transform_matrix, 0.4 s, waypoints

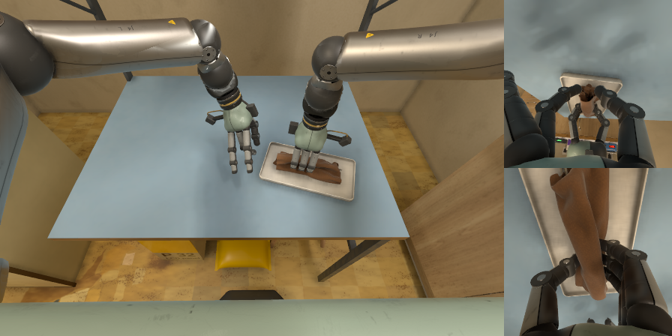R 526 -156 38, -3 0 -100, -95 30 3, 18, tips 0 -18 144, 23 17 146, 0 18 146, -23 18 146. L 558 -12 69, -17 -38 -91, 95 -29 -6, 19, tips 0 19 145, 23 -103 129, 0 -17 147, -23 -102 129. Base. Camera 128 -1 575, 57 -1 -82, -1 -100 0
right matrix: -0.301 -0.953 -0.034 0.526 -0.954 0.301 0.004 -0.156 0.006 0.034 -0.999 0.038; gripper: 0.018; thumb: 0.000 -0.018 0.144; index: 0.023 0.017 0.146; middle: 0.000 0.018 0.146; ring: -0.023 0.018 0.146
left matrix: 0.243 0.954 -0.172 0.558 0.878 -0.292 -0.380 -0.012 -0.413 -0.059 -0.909 0.069; gripper: 0.019; thumb: 0.000 0.019 0.145; index: 0.023 -0.103 0.129; middle: 0.000 -0.017 0.147; ring: -0.023 -0.102 0.129
base: 0.000 0.000 0.000

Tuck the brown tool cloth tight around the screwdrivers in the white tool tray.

right matrix: -0.301 -0.953 -0.034 0.526 -0.954 0.301 0.004 -0.156 0.006 0.034 -0.999 0.042; gripper: 0.013; thumb: 0.000 -0.015 0.144; index: 0.023 0.016 0.146; middle: 0.000 0.016 0.146; ring: -0.023 0.016 0.146
left matrix: 0.243 0.954 -0.172 0.558 0.877 -0.292 -0.380 -0.012 -0.413 -0.059 -0.909 0.069; index: 0.023 -0.102 0.130; middle: 0.000 -0.018 0.147
